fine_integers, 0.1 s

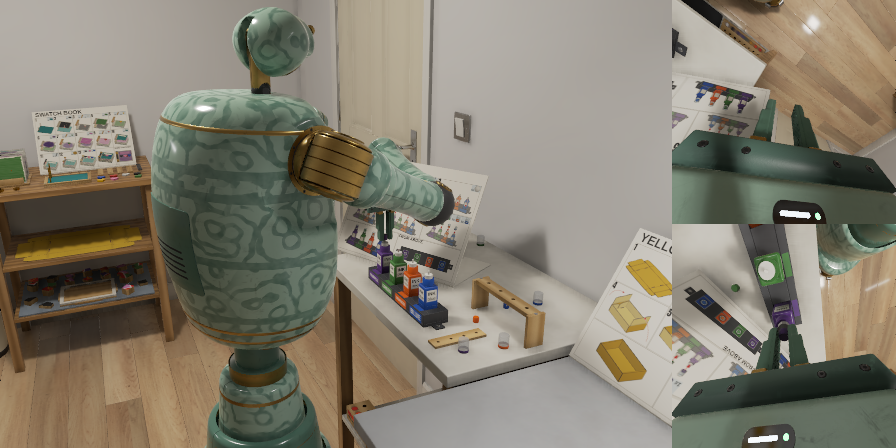R 433 82 132, 1 1 -100, -96 27 -1, 13. L 420 379 177, 0 -1 -100, -14 99 -1, 24. Base. Camera -541 -1064 691, 55 77 -33, 81 -59 -3
43290,8212,13168,-18949,24939,7,1295,41961,37895,17742,2247,-31316,189,2384,0,0,0

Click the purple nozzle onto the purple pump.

43332,8233,12523,-18947,24953,8,0,41978,37899,17726,2246,-31314,187,2384,-4,-12,0
